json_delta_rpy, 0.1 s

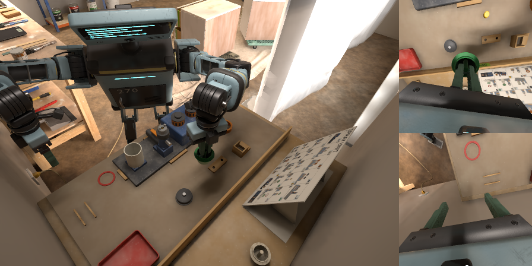R 519 -280 235, 0 0 -100, 81 59 0, 86. L 600 213 257, 1 0 -100, -24 97 0, 11. Base. Camera 1036 79 835, -65 17 -74, 20 98 5

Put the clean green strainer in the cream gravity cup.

{"left": {"position": {"x": -4.8, "y": -7.7, "z": -2.1}, "rotation": {"roll": 0.4, "pitch": -0.1, "yaw": 4.1}, "grip": 0.09}}
